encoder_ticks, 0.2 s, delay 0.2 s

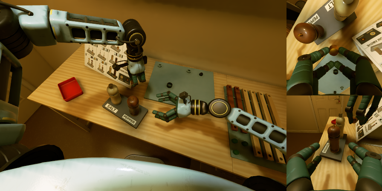R joints 29 64 -60 127 110 -28 29, 360 -29 158, 12 92 -38, 99 -13 0, 66, tips 19 -41 131, 19 41 131, -19 41 131, -19 -41 131. L joints 109 28 -113 98 -74 75 95, 468 86 186, -1 0 -100, 86 51 -1, 18, tips 19 16 131, 19 -18 131, -19 -6 127, -19 7 127. Torso joints 781. Base. Camera 123 8 607, 53 7 -84, 13 -99 0
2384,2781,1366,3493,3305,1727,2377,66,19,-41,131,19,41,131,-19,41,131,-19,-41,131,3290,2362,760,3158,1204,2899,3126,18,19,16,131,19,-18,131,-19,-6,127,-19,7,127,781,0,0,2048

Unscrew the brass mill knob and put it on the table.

2383,2780,1366,3492,3306,1726,2375,66,19,-41,131,19,41,131,-19,41,131,-19,-41,131,3187,2317,780,2991,1156,2894,2498,3,19,7,128,19,-3,124,-19,-4,126,-19,4,126,782,0,0,2048
